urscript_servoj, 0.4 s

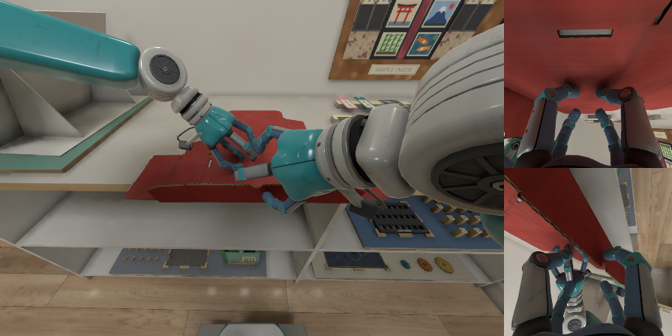R joints 16 18 -50 131 6 -80 -46, 353 -20 881, 56 46 -68, -42 87 24, 60, tips 0 -37 123, 37 0 123, 0 37 123, -37 0 123. L joints 68 35 -86 82 107 -37 -93, 467 14 825, -1 -64 -77, 72 53 -45, 36, tips 0 24 122, 25 0 123, 0 -25 123, -25 0 123. Torso joints 464. Base. Head 0 42. Camera 158 0 1064, 75 0 -67, 0 -100 0
servoj([0.2829, 0.3215, -0.8709, 2.2788, 0.1093, -1.4005, -0.7942]) # right
rq_move(133) # right
set_thumb([0.000, -0.037, 0.123]) # right
set_index([0.037, 0.000, 0.123]) # right
set_middle([0.000, 0.037, 0.123]) # right
set_ring([-0.037, 0.000, 0.123]) # right
servoj([1.1845, 0.6030, -1.4936, 1.4259, 1.8623, -0.6396, -1.6199]) # left
rq_move(182) # left
set_thumb([0.000, 0.024, 0.122]) # left
set_index([0.025, 0.000, 0.123]) # left
set_middle([0.000, -0.025, 0.123]) # left
set_ring([-0.025, 0.000, 0.123]) # left
set_torso([0.464])
set_base([0.000, 0.000, 0.0000])
set_head([0.0007, 0.7318])

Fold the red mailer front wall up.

servoj([0.3677, 0.3692, -0.7540, 2.1406, 0.4259, -1.2994, -0.8822]) # right
rq_move(168) # right
set_thumb([0.000, -0.028, 0.123]) # right
set_index([0.035, 0.000, 0.123]) # right
set_middle([0.000, 0.027, 0.123]) # right
set_ring([-0.027, 0.000, 0.123]) # right
servoj([1.1625, 0.5891, -1.4982, 1.4008, 1.8618, -0.6386, -1.6441]) # left
rq_move(155) # left
set_thumb([0.000, 0.037, 0.126]) # left
set_index([0.056, 0.000, 0.126]) # left
set_ring([-0.026, 0.000, 0.123]) # left
set_base([0.000, 0.000, 0.0003])
